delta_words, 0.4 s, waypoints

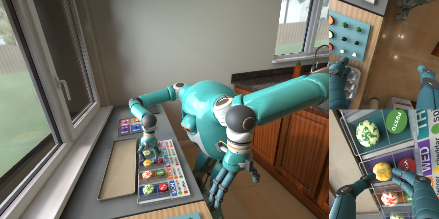R -140 549 736, -15 99 2, 98 15 -11, 36, tips 0 -27 146, 12 26 146, -12 26 146. L 180 413 370, 1 100 -1, 92 -1 40, 126, tips 0 83 141, 12 -82 142, -12 -82 142. Base. Camera 604, -3 34 94, 100 9 0

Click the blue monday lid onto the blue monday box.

R right 1 down 7 near 1 tipaway 0 open 1t500500500i500500500m500500500 L right 0t500500501i500499500m500499500 B500500500
